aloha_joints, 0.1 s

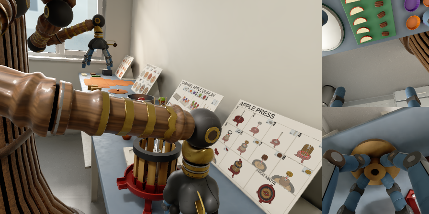R joints 79 72 -103 93 70 -78 -112, 598 -556 34, 0 0 -100, -65 76 0, 33, tips 0 -26 179, 25 0 180, 0 26 179, -27 0 179. L joints -49 -67 103 139 83 -115 138, 217 600 287, 0 0 -100, 71 -71 0, 195, tips 0 110 179, 110 0 179, 0 -110 179, -110 0 179. Torso joints 447. Base. Camera 451 -978 479, 13 95 -28, 99 -11 9
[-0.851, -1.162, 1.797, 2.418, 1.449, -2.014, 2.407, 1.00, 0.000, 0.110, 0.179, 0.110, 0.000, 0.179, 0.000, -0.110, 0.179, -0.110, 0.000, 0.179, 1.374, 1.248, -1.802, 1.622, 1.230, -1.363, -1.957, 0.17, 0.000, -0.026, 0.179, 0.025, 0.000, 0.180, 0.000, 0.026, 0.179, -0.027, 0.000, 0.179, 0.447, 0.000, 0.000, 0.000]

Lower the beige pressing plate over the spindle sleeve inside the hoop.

[-0.850, -1.162, 1.797, 2.418, 1.449, -2.014, 2.407, 1.00, 0.000, 0.110, 0.179, 0.110, 0.000, 0.179, 0.000, -0.110, 0.179, -0.110, 0.000, 0.179, 1.375, 1.248, -1.802, 1.623, 1.229, -1.363, -1.957, 0.09, 0.000, -0.012, 0.172, 0.002, 0.000, 0.168, 0.000, 0.003, 0.167, -0.004, 0.000, 0.168, 0.447, 0.000, 0.000, 0.000]
